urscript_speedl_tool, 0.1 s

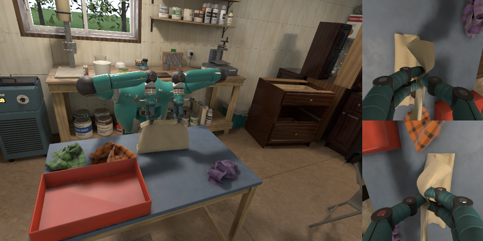R -104 509 935, 11 95 -31, -32 32 89, 0, tips 0 -4 142, 12 8 145, -12 7 145. L 43 510 982, 11 95 -30, 31 -32 -89, 0, tips 0 3 142, 12 -6 145, -12 -6 145. Base. Camera 689, 5 46 89, 99 -11 0

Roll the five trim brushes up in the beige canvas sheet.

speedl(in_tool([0.001, 0.086, 0.013, -0.08, -0.02, -0.01]), a=5) # right
rq_move(255) # right
set_thumb([0.000, 0.000, 0.000]) # right
set_index([0.000, 0.000, 0.000]) # right
set_middle([0.000, 0.000, 0.000]) # right
speedl(in_tool([0.005, -0.084, 0.005, 0.10, 0.02, 0.01]), a=5) # left
rq_move(255) # left
set_thumb([0.000, 0.000, 0.000]) # left
set_index([0.000, 0.000, 0.000]) # left
set_middle([0.000, 0.000, 0.000]) # left
set_base([0.000, 0.000, 0.00])
